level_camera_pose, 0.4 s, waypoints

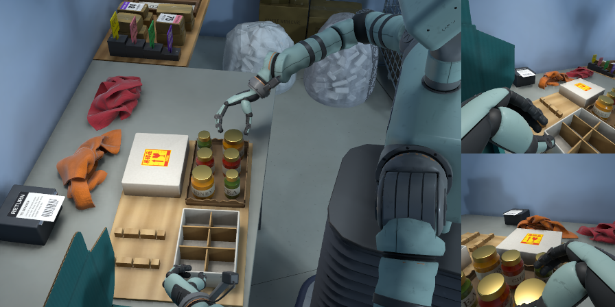R 1 929 990, -12 69 -72, -99 0 16, 55, tips 13 6 104, 18 73 106, 3 73 105. L -75 858 518, 27 64 72, 94 -1 -35, 14, tips 13 -26 105, 18 -53 105, 4 -53 106. Base. Camera 1037, 0 72 70, 100 1 0
R500732498488569428401500516055t500500500i500500500m500500500 L481714380527564572594499465014t500500500i500500500m500500500 B500500500

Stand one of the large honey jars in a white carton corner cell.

R500737498488569429401500516041t500505500i500494500m500493500 L481714380527564572594499465015
